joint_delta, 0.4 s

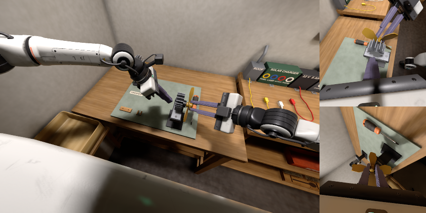R joints 70 59 -92 123 -122 22 149, 465 -43 163, 42 74 -52, -79 2 -61, 20. L joints 95 48 -104 112 -87 45 -7, 471 65 163, 21 -54 -82, -93 -36 0, 0. Torso joints 393. Base. Head 15 53. Camera 141 20 553, 58 16 -80, 26 -97 0

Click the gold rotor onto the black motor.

R504501499501502506497526 B500500500
